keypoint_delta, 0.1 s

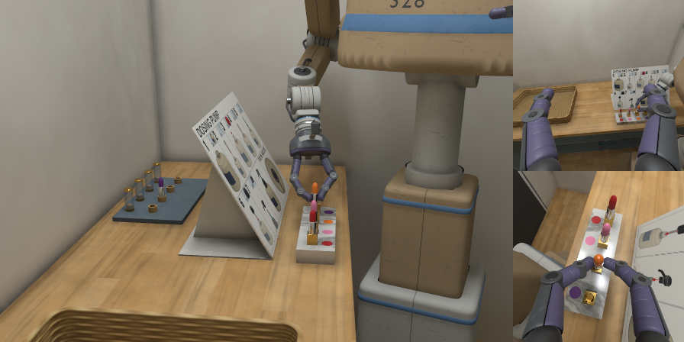R 119 405 1089, 4 76 -65, -100 0 -6, 9, tips 0 -13 145, 0 13 146. L 369 25 812, -97 15 17, 18 3 98, 126, tips 0 75 146, 0 -74 147. Base. Camera 1354, 0 30 95, 100 1 0

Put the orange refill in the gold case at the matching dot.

R500506500491500500509500501t500522489i500467481 L500500500 B500500500
